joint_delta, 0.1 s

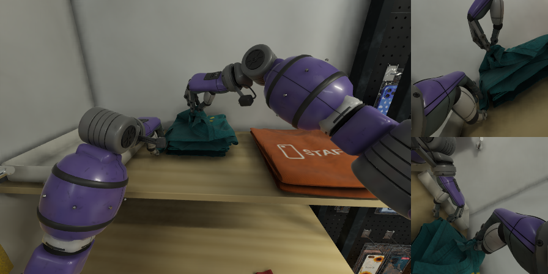R joints 118 13 -65 53 102 -51 -55, 688 64 1266, 55 30 -78, 7 91 40, 0, tips 13 37 125, 22 49 125, 6 53 126, -13 47 122. L joints 70 15 -14 109 9 -87 17, 634 169 1164, 50 0 -87, -87 0 -50, 25, tips 15 -27 124, 21 -68 125, 4 -68 125, -13 -69 122. Torso joints 461. Base. Head 3 22. Camera 165 5 1385, 93 5 -37, 5 -100 0

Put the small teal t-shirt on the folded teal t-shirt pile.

R500499500498500500499500t506535483i497482492m499488494r500500500 L502499499489500509498501t500502501i500501500m500500500 B500500500 E500500
